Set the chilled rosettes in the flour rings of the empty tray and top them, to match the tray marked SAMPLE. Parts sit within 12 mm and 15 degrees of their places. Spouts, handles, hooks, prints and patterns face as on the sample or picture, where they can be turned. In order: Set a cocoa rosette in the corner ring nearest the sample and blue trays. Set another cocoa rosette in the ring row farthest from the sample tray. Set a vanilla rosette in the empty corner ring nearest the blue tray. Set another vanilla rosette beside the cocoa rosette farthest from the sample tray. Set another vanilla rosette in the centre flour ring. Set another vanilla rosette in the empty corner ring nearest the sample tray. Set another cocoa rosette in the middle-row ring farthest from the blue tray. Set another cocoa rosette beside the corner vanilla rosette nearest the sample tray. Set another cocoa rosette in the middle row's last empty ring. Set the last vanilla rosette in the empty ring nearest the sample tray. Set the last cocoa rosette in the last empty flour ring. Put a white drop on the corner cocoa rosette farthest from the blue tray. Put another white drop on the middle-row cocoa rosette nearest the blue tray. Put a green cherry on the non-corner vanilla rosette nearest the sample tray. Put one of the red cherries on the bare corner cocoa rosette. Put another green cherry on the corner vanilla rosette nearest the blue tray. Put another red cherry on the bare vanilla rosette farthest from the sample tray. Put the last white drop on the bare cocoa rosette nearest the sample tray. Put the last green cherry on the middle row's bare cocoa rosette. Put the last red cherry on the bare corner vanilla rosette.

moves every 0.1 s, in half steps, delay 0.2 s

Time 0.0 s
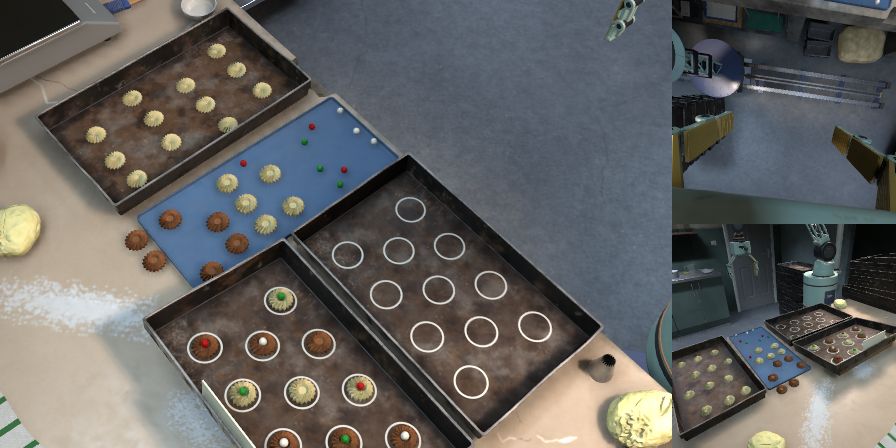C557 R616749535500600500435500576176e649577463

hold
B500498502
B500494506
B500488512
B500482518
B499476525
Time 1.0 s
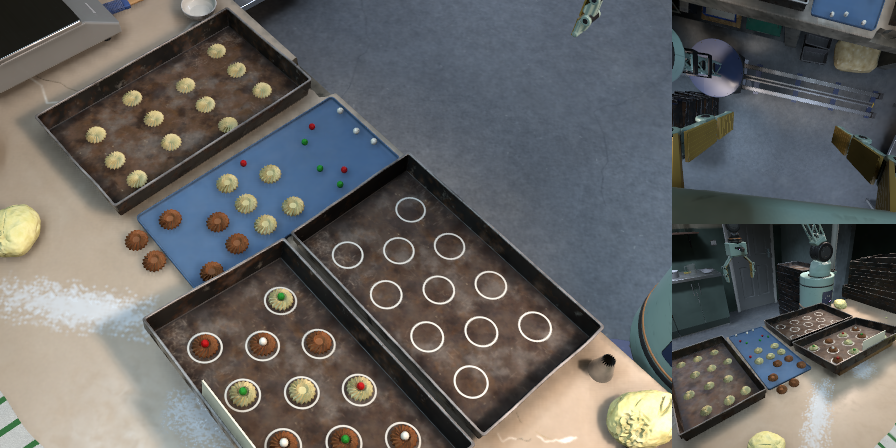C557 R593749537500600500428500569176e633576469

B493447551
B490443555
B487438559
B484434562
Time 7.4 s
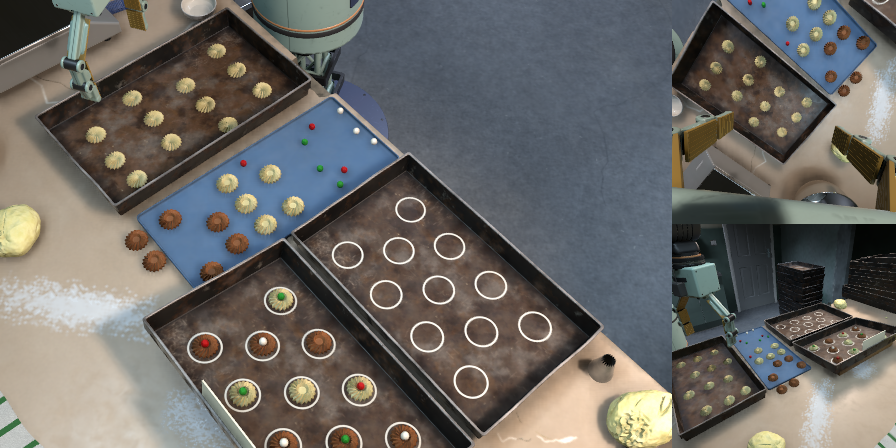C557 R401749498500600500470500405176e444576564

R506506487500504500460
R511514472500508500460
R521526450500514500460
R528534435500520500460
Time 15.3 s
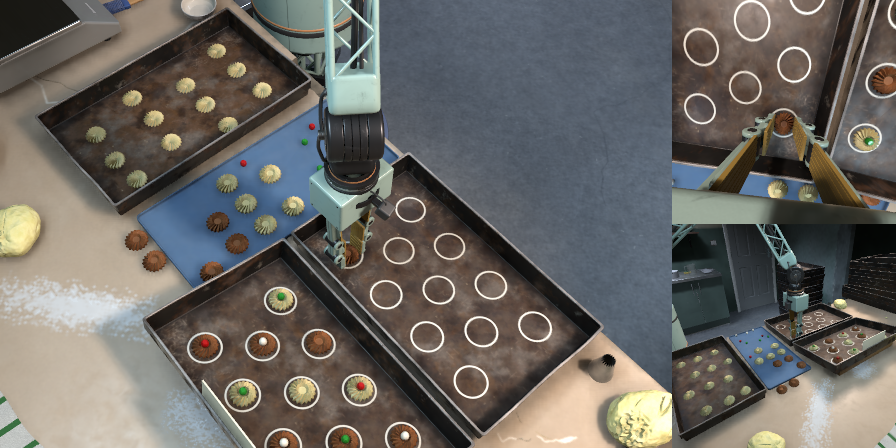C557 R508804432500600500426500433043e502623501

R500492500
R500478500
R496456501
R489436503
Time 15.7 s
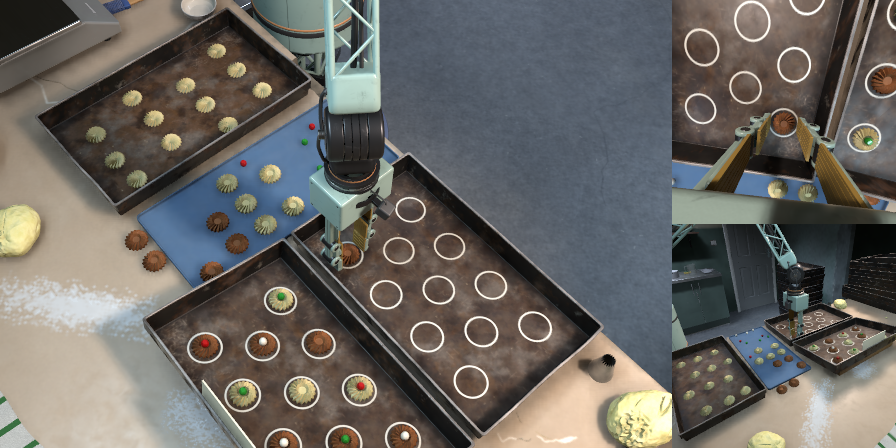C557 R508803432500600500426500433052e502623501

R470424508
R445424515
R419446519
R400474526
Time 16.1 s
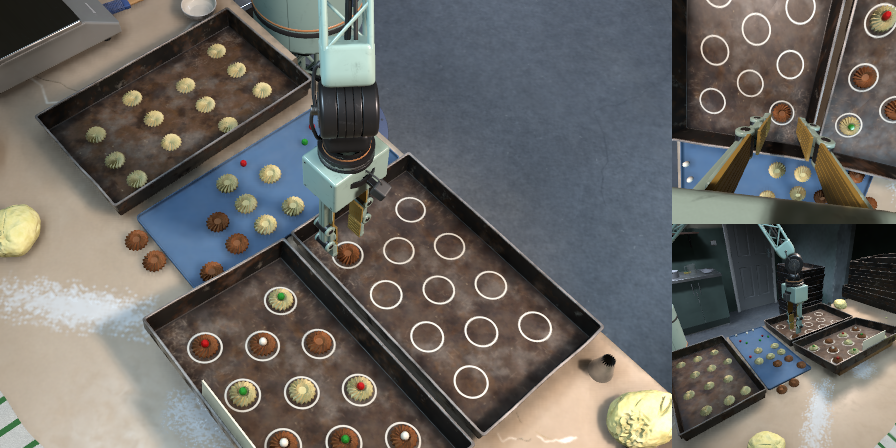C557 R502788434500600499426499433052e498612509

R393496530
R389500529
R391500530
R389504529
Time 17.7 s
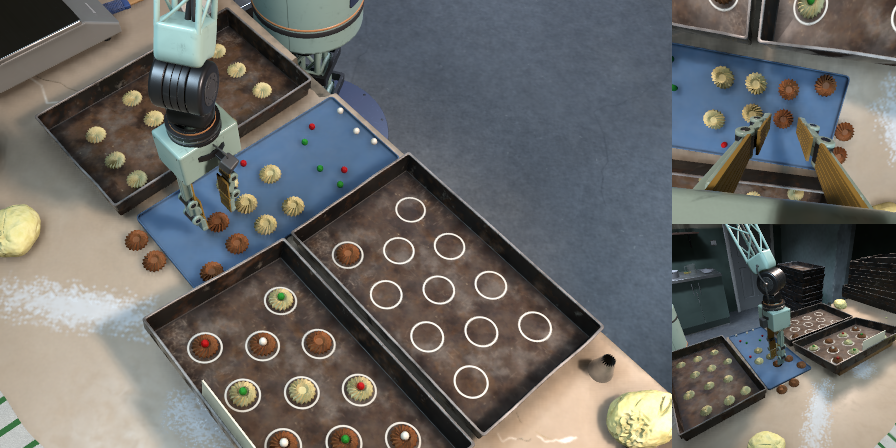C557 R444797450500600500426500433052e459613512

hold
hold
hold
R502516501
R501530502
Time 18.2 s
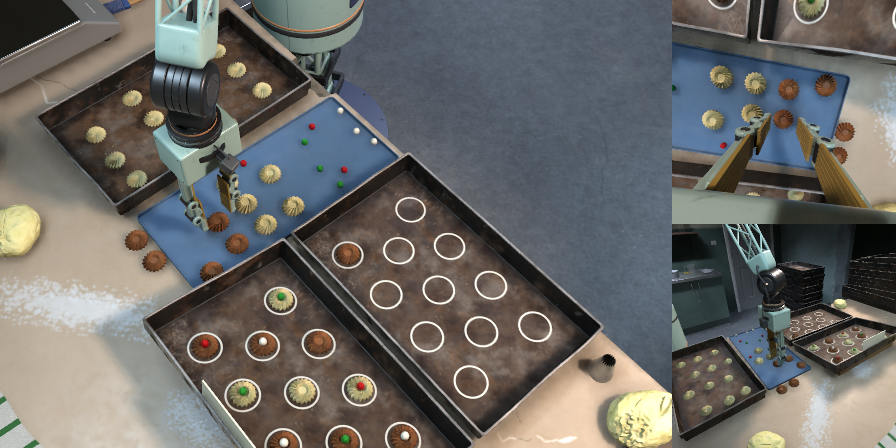C557 R444797450500600500426500433052e460613512

R501534502
R501524502
R500512500
hold
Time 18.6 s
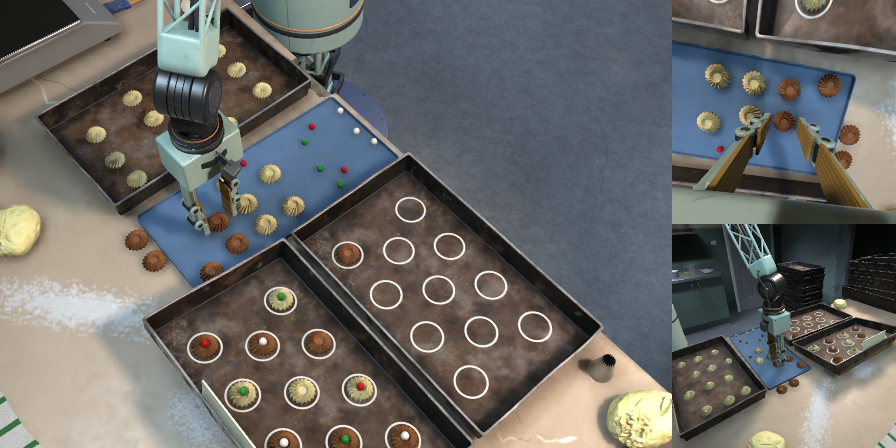C557 R444802450500600501426500433052e459616510

hold
R500498500500500500482
hold
hold
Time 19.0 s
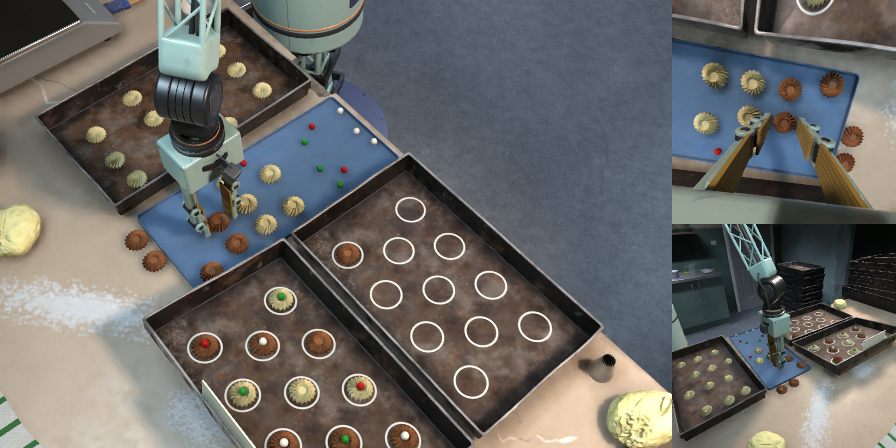C557 R444803450500600500426500433052e459617509

hold
hold
hold
hold
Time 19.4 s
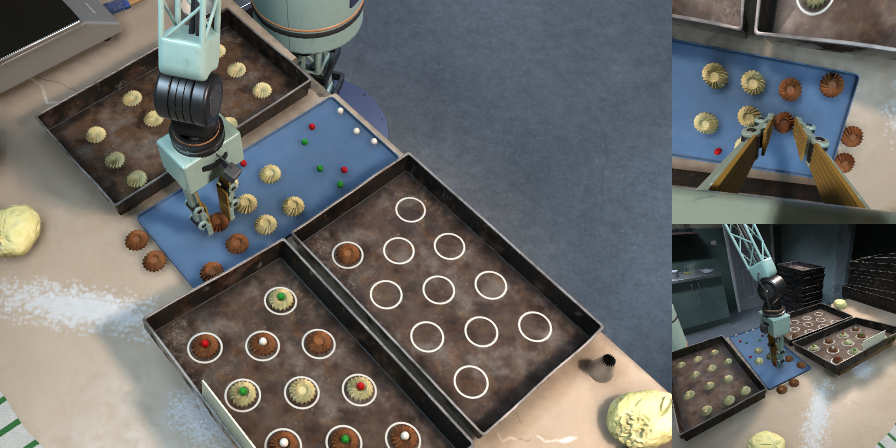C557 R444803450500600500426500433038e459617509

hold
R502486501
R504468499
R513444498
R528434498
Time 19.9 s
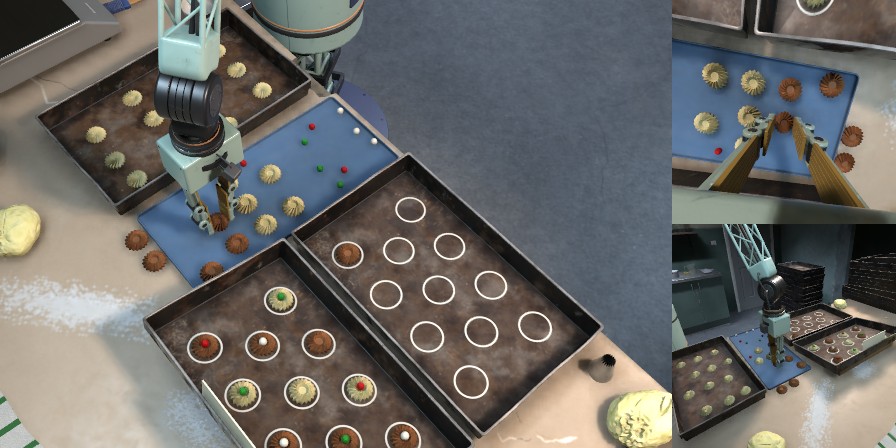C557 R444801450500600500426500433036e460615510

R558440495
R586456491
R604480488
R610494489
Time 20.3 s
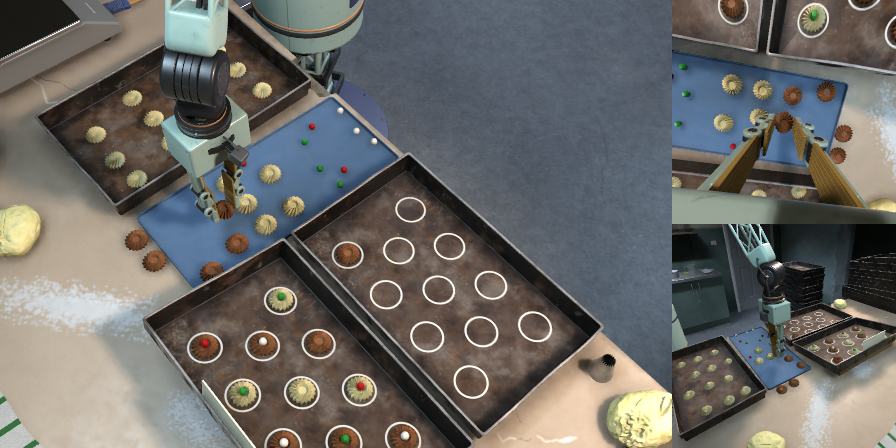C557 R452789449500600500426500433036e468607516

R612502490
R612502490
R612502490
R612502488
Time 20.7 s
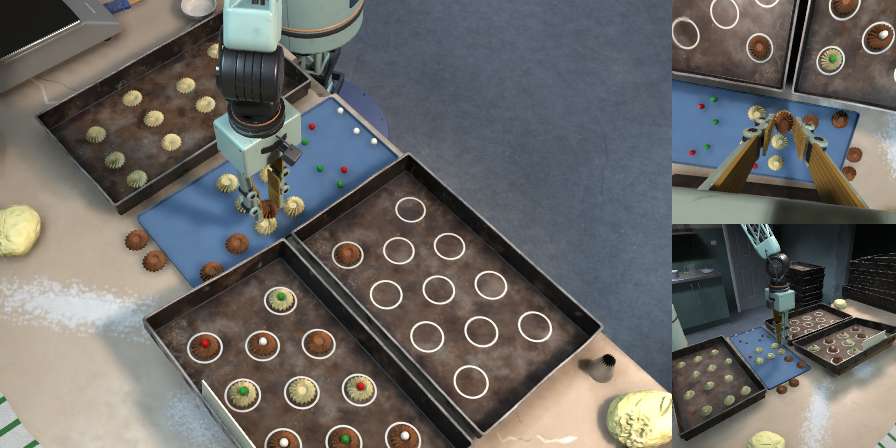C557 R475787447499600500426499433036e483606514

R612502488
R612500488
R612500490
R612500490
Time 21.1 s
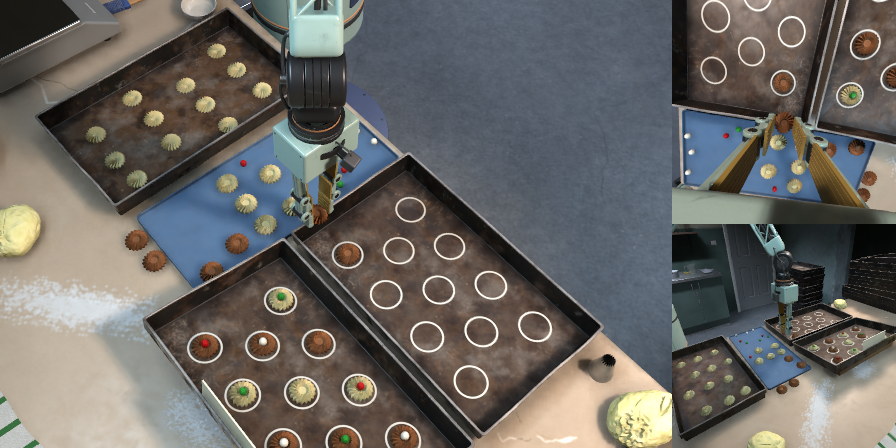C557 R498788444498600501426499433036e498608513

R610500487
R610502487
R610506487
R610512487
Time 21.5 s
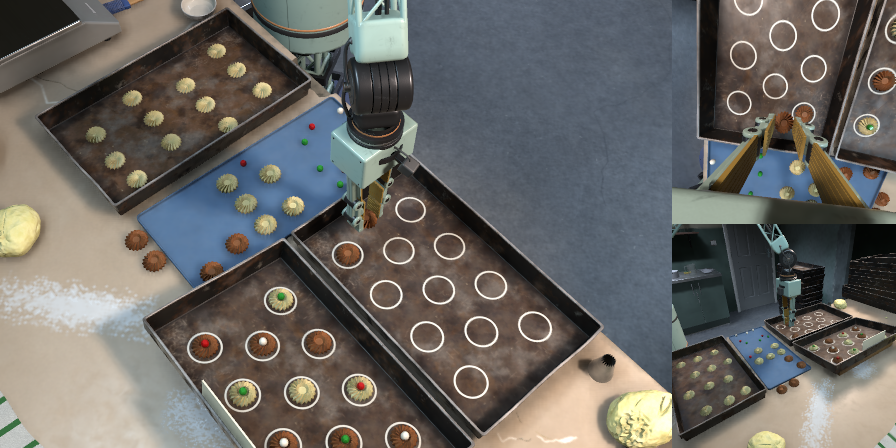C557 R521788442498600501426499433036e512610513

R605520490
R599528490
R582538491
R563544492
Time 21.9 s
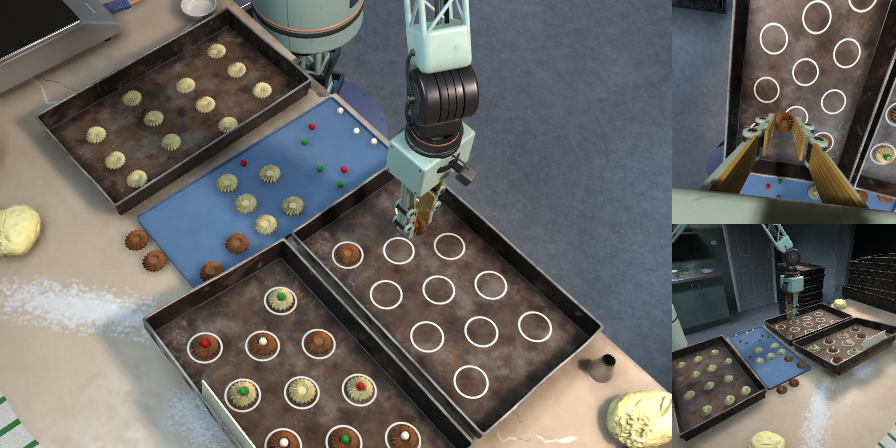C557 R541790440498600501426499433036e523614512

R539544495
R524540497
R511532499
R502522499
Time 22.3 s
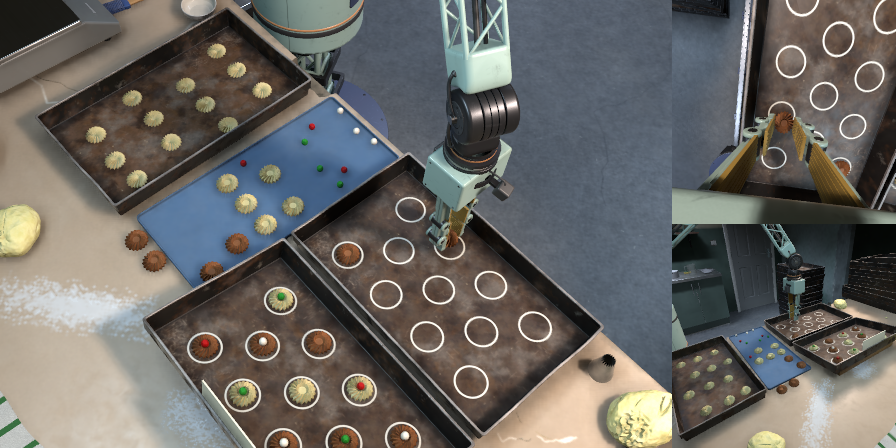C557 R555798439498600501426500433036e533622509

R498512499
R498506499
R500504500
hold
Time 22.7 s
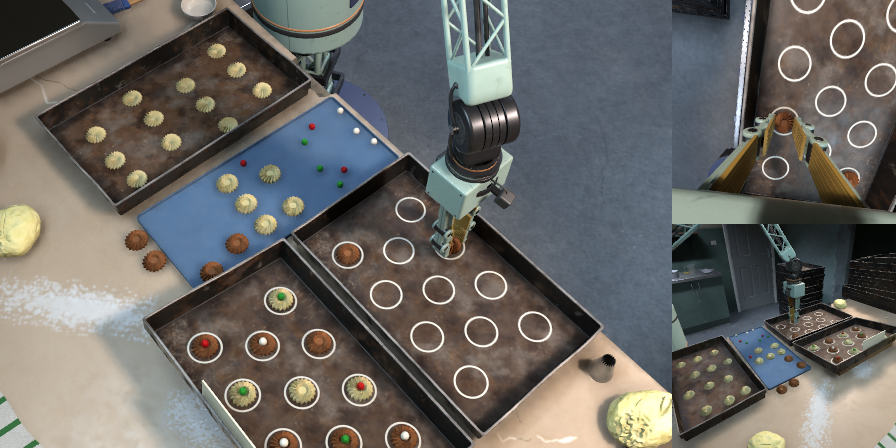C557 R556803438499600501426500433036e534625507

hold
R500502500500500500517
hold
hold
hold
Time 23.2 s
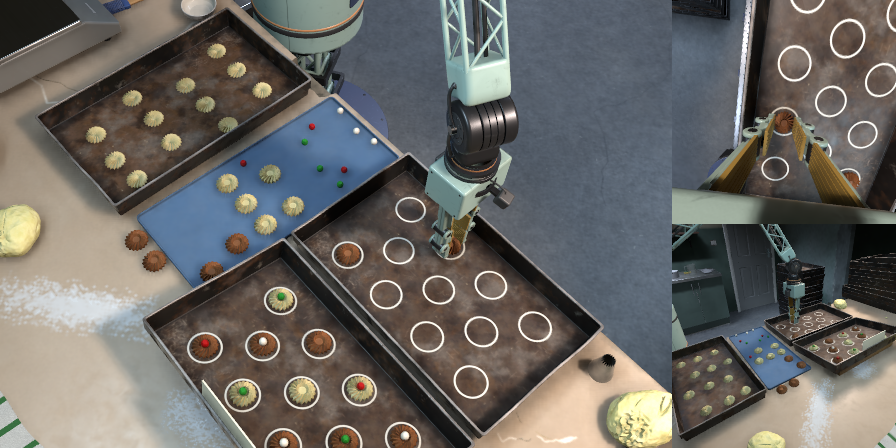C557 R556804438500600500426500433045e534625506

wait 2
R500490500
R500476500
R491458503
R476444511
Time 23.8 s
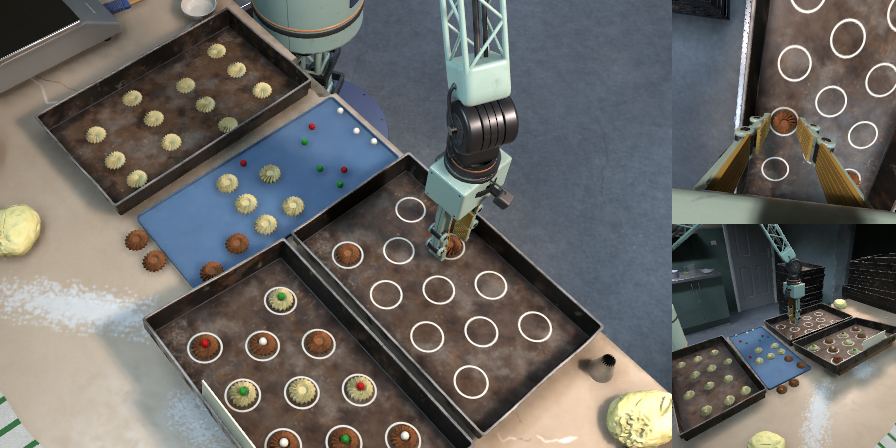C557 R556803438500600500426500433053e533625507

R451442523
R425450534
R406466542
R398480546
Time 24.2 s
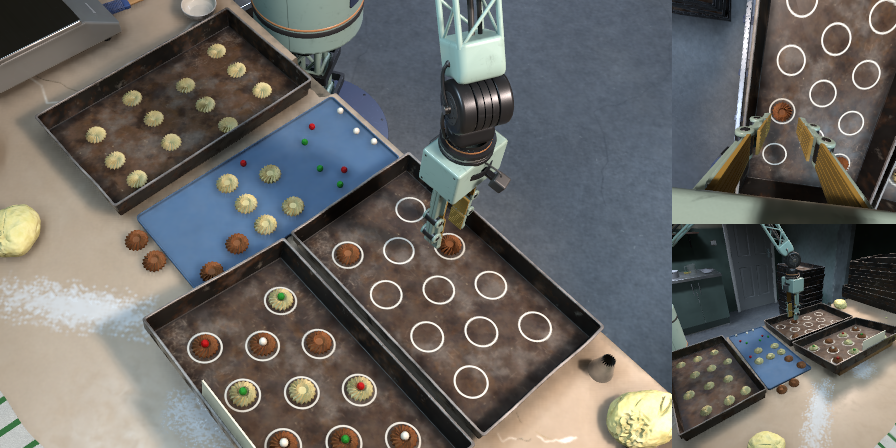C557 R550792442500600500426500433053e526613513

R398488548502500501500
R398494548
R396498548
R396500548
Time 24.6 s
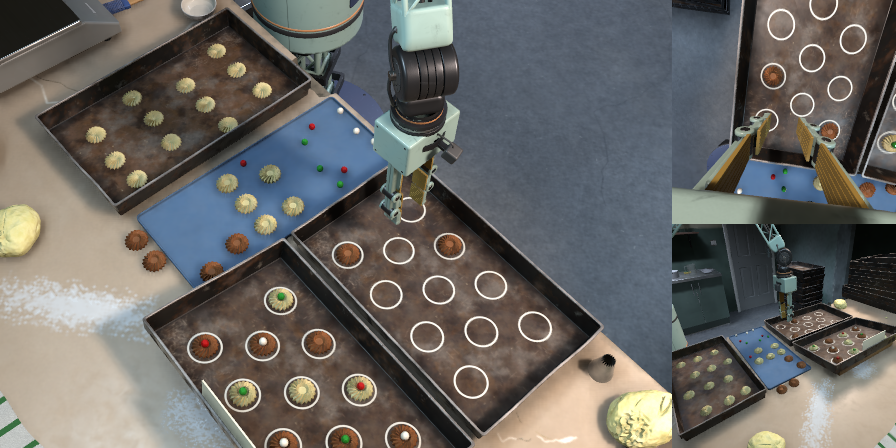C557 R532788450501600499426500433053e516606517

R396500548
R396500548
R398502548
R396504548
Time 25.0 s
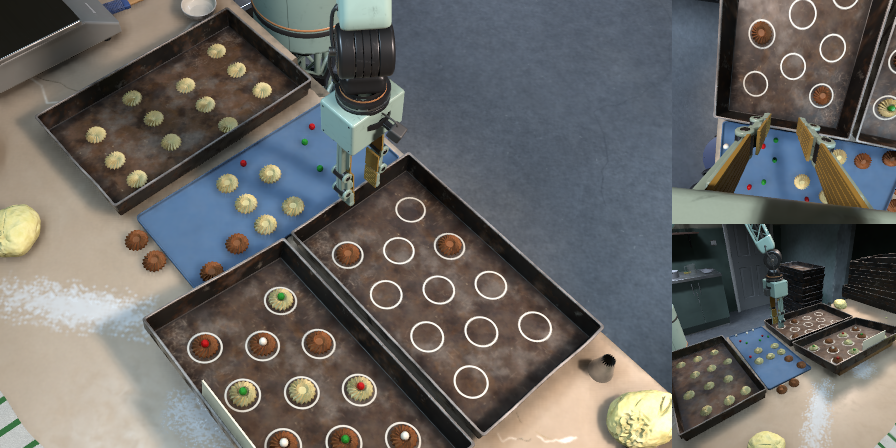C557 R510787460501600499426500433053e503601520

R398506546
R401510545
R410516542
R421520534
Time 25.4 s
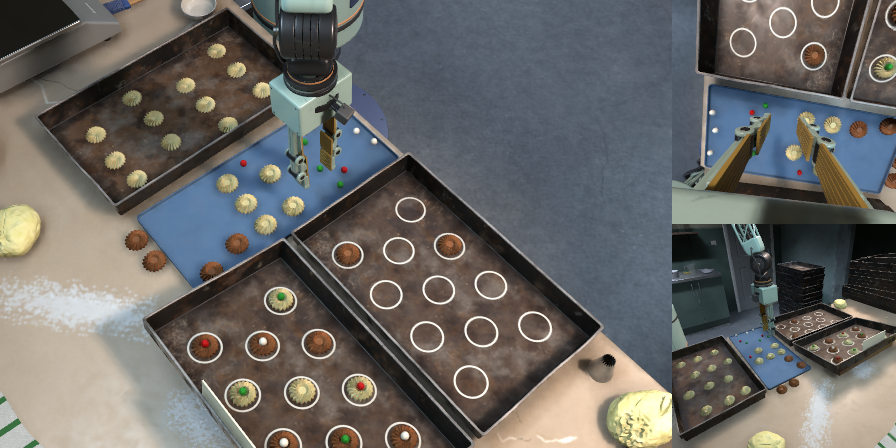C557 R489788470501600499426501433053e488597523

R437524527
R456526520
R473526513
R486522506
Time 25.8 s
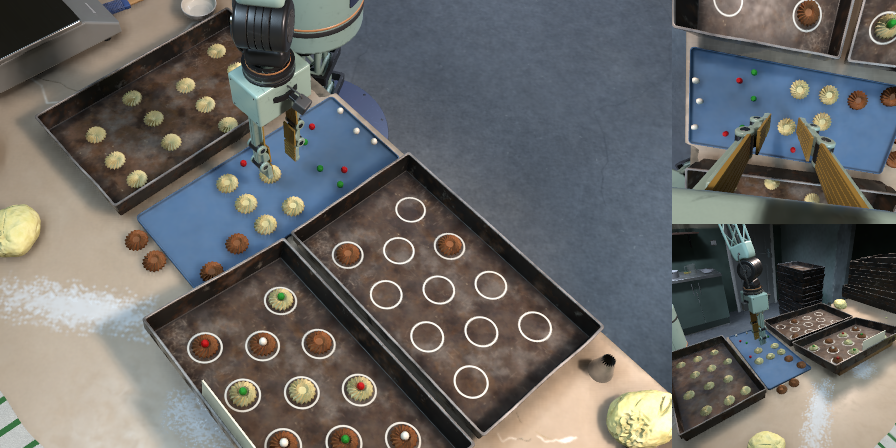C557 R472791477502600499426501433053e477598523

R493516504
R496510501
R498506499
hold
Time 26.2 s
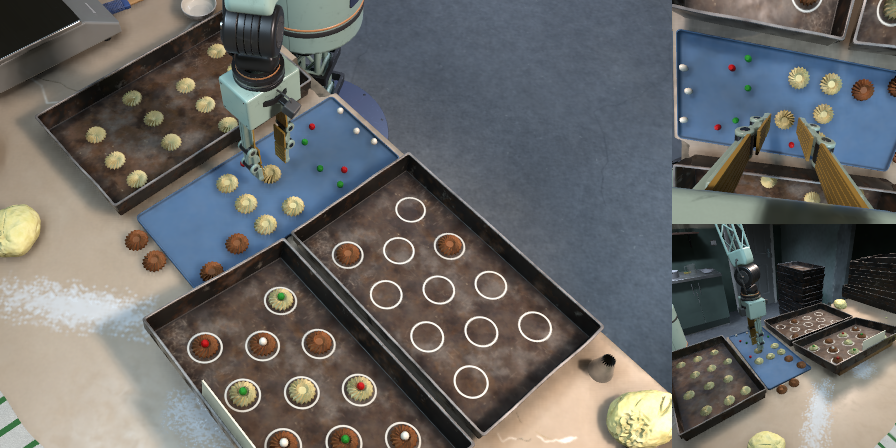C557 R468796479501600500426501433053e474601520

hold
hold
R500516500
R500530500
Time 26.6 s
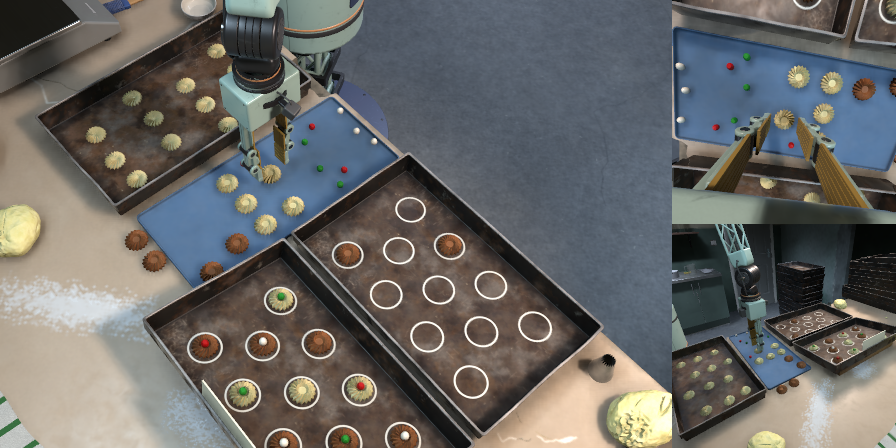C557 R468797479500600500426500433053e474601520

R500534500
R499524502
R500512500
hold
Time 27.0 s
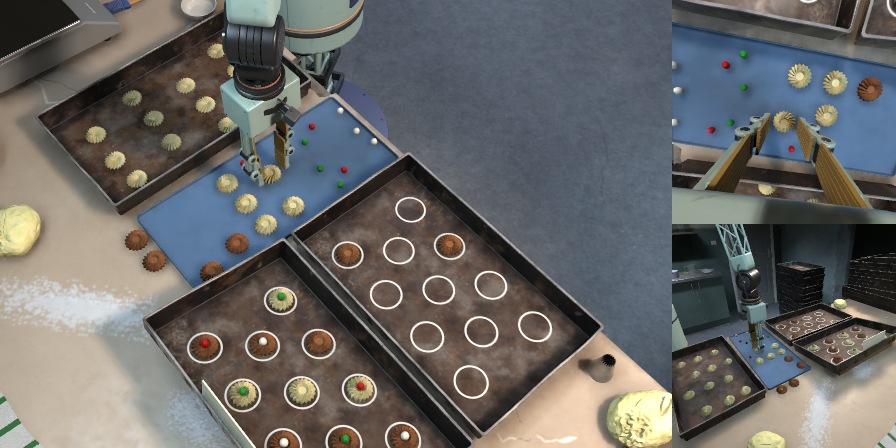C557 R468802479500600500426500433053e473606516

R500500500
R499498502500500500481
R500500500
R500500500
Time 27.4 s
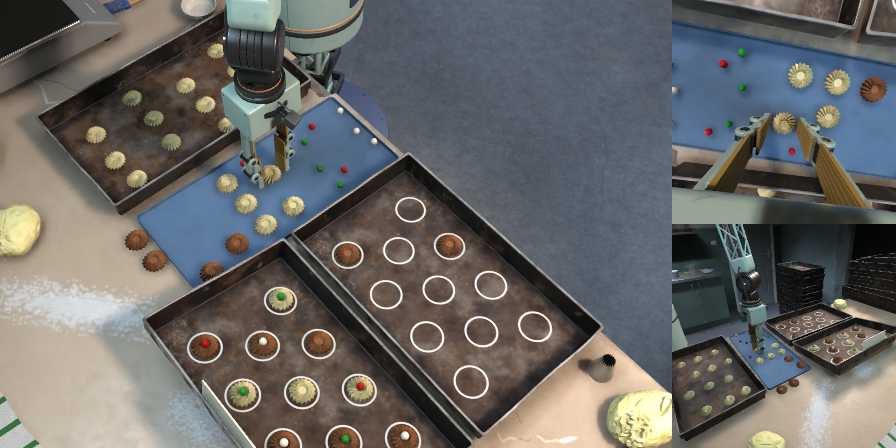C557 R468803479500600500426500433053e473606515

hold
hold
hold
hold
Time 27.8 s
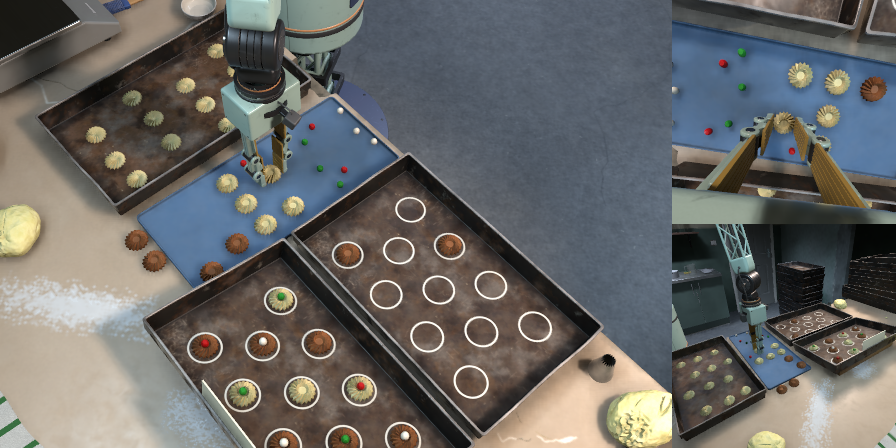C557 R468803479500600500426500433039e473606515

hold
hold
R502484499
R509468497
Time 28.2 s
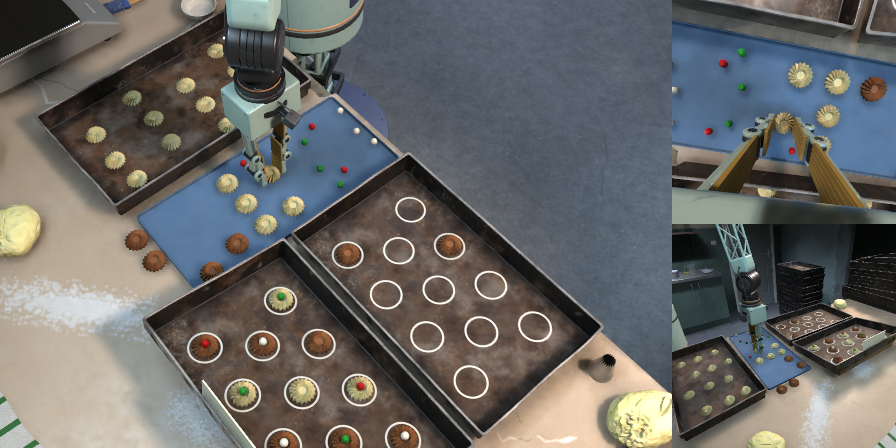C557 R468803479500600500426500433036e473606515

R528450492
R550444486
R577448480
R598460473
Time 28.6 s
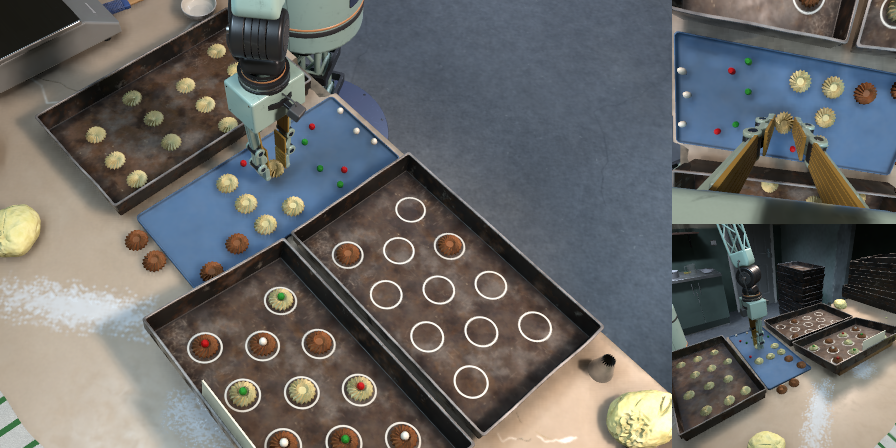C557 R473794478500600500426500433036e478600521

R608476468
R612486469
R612492469
R614498468
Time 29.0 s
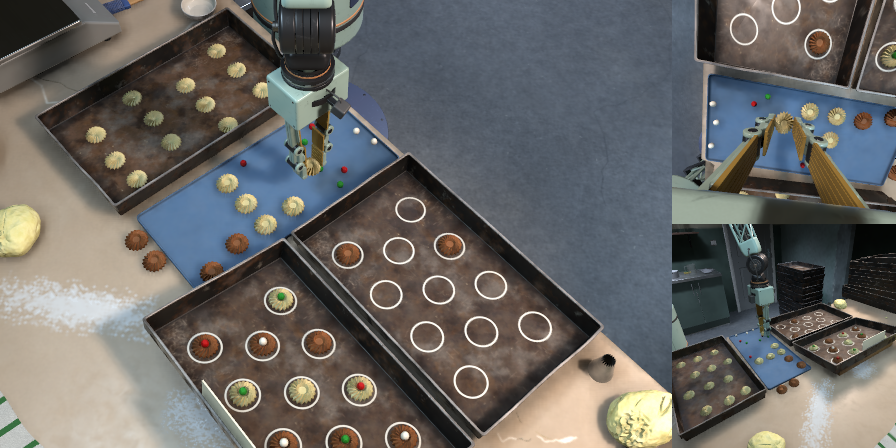C557 R494788472499600500426499433036e494597523

R614500468
R614504468
R609514470
R603524471
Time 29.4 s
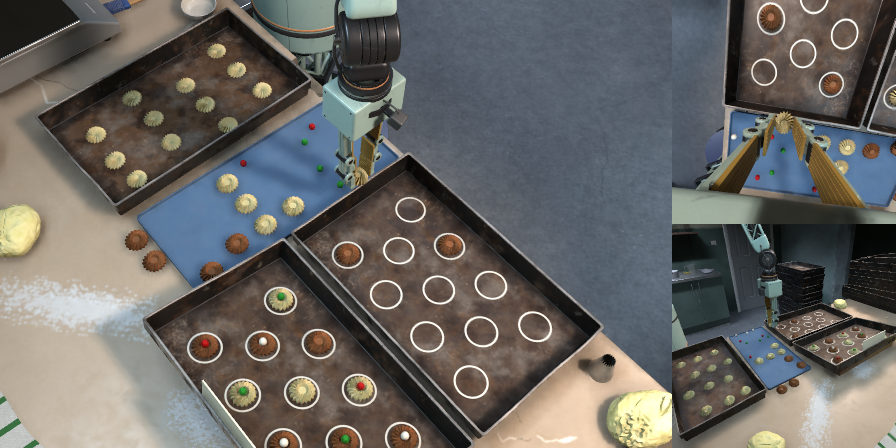C557 R515787466498600501426499433036e506599522

R587540476
R567550480
R541554489
R523548494
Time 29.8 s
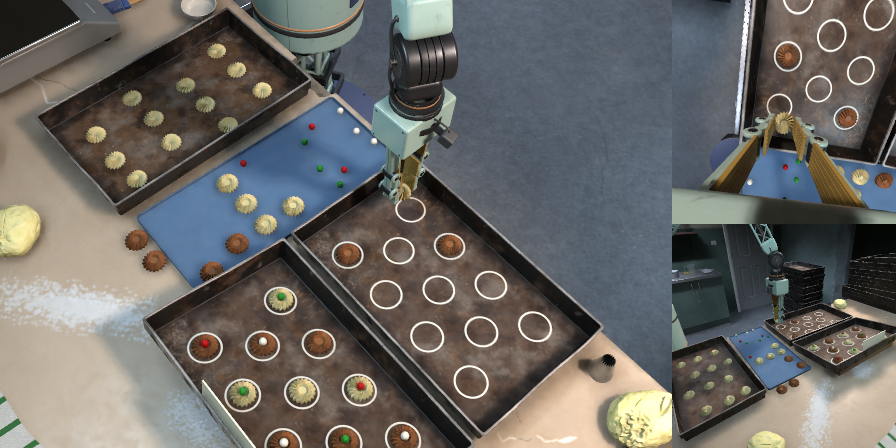C557 R534793461498600501426499433036e520605519

R509538498
R502528499
R500514500
R498508499
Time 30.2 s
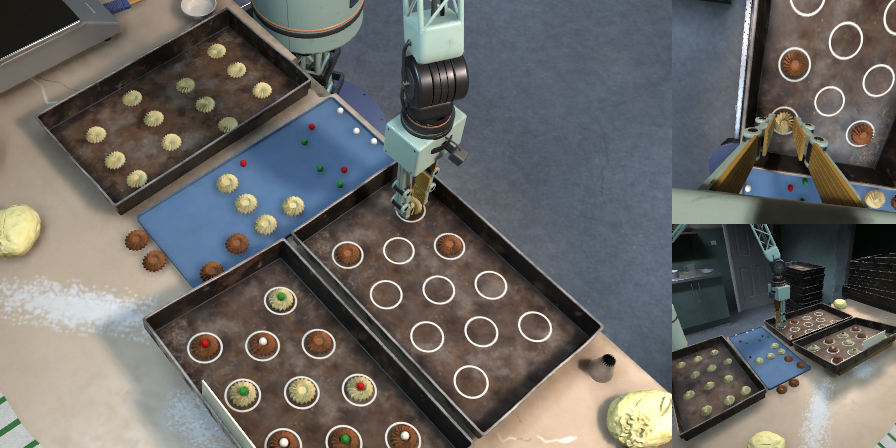C557 R539802459499600501426500433036e524614513

hold
hold
hold
R500502500500500500517
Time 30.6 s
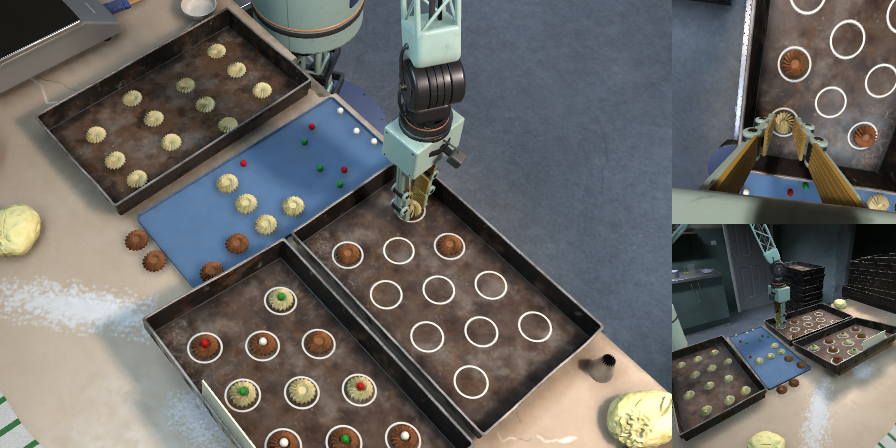C557 R539803459500600500426500433036e524614512

hold
hold
R500500500
hold
hold
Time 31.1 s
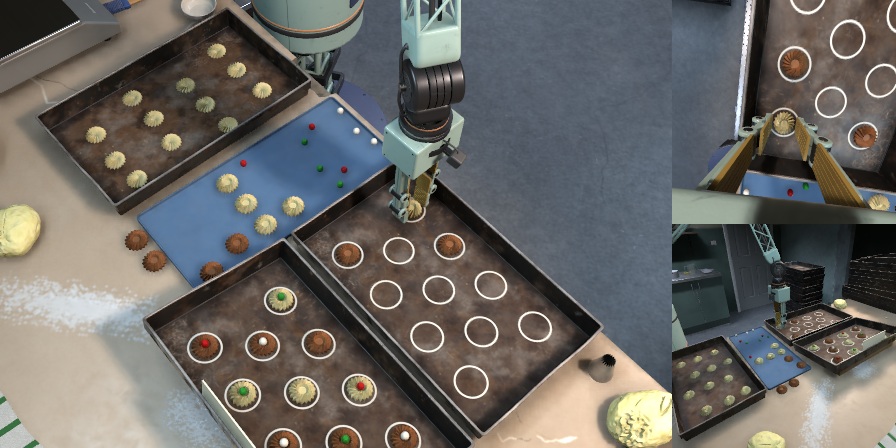C557 R539804459500600500426500433052e524614512

R500498500
R500486500
R498470501
R484450504
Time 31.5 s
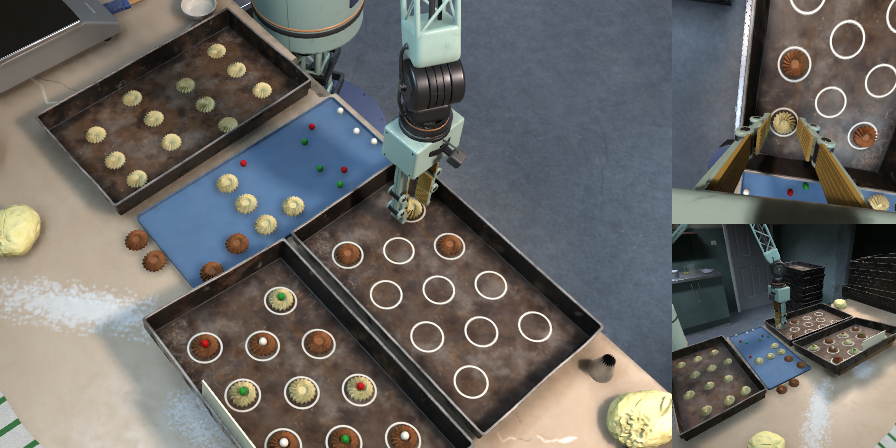C557 R539803459500600500426500433053e524614512

R465442506
R434446509
R411458511
R395472514
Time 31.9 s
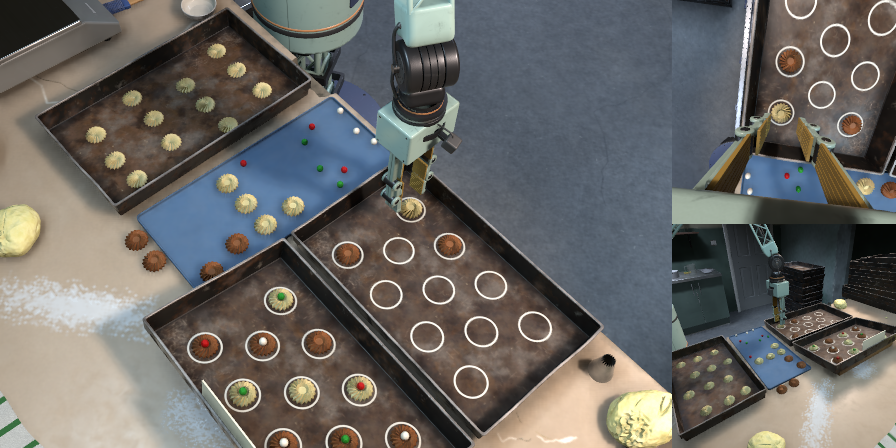C557 R532792460500600500426500433053e518605518

R393482516
R392492518
R391496515
R390498517
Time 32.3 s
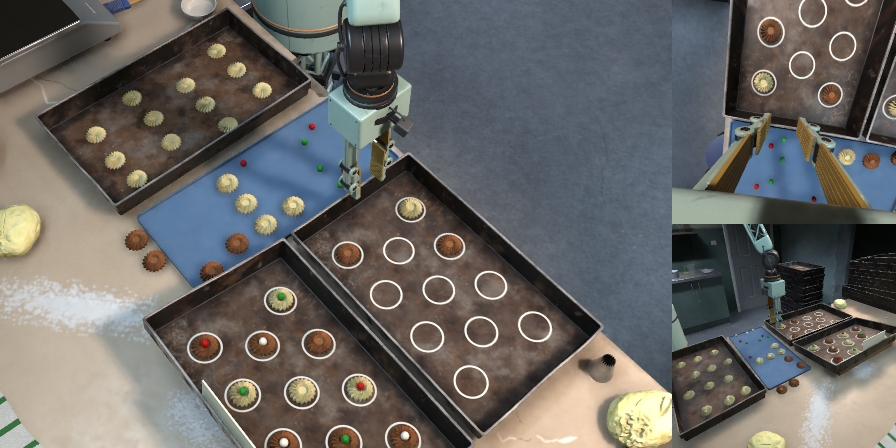C557 R510788463501600500426501433053e503600521

R390500517
R390500517
R390502517
R389504514
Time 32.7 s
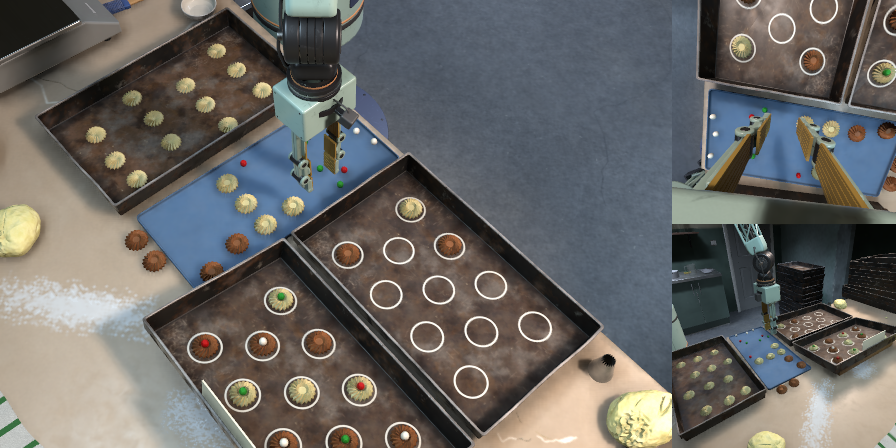C557 R488787467502600500426501433053e488598522

R391506515
R393510514
R400514514
R412518513
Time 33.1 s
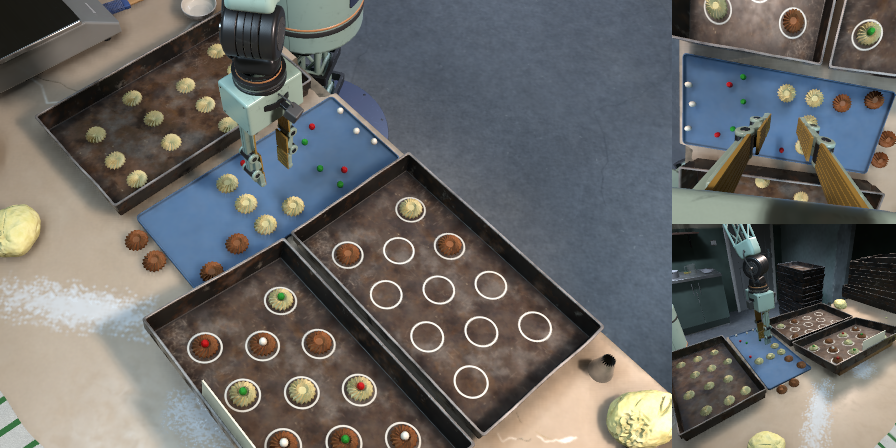C557 R468788470502600500426501433053e476598523

R428522511
R448526507
R463528504
R480522502
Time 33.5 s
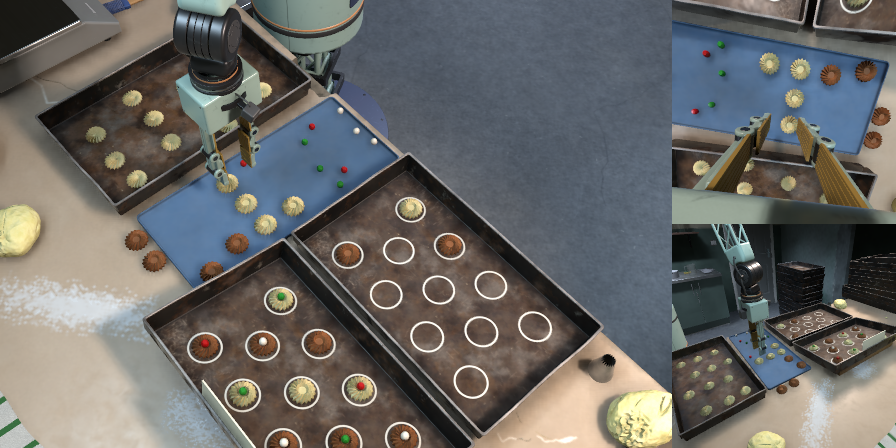C557 R450792473502600500426501433053e461601522

R489518501
R496512501
R498508499
hold
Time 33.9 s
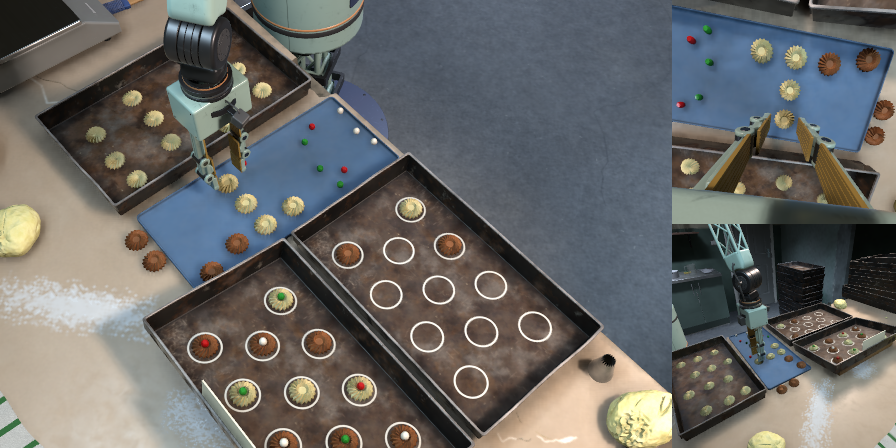C557 R447796473501600500426501433053e459604520

hold
hold
R500516500
R500532500
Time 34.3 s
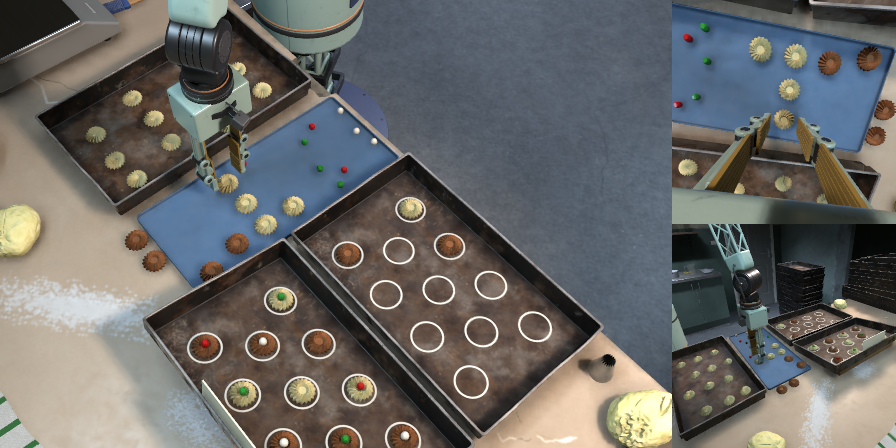C557 R447797473500600500426500433053e459605520

R500536500
R501524502
R502510501
R500504500
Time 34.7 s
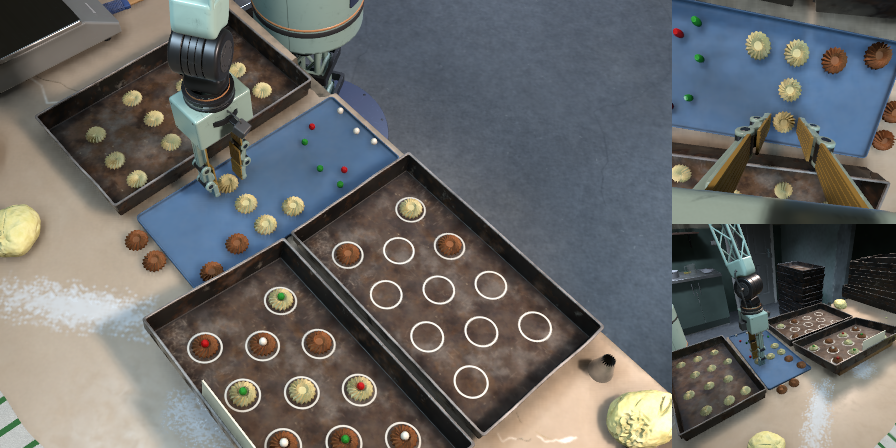C557 R447803473500600501426500433053e458609516

hold
R500500500500500500481
hold
hold
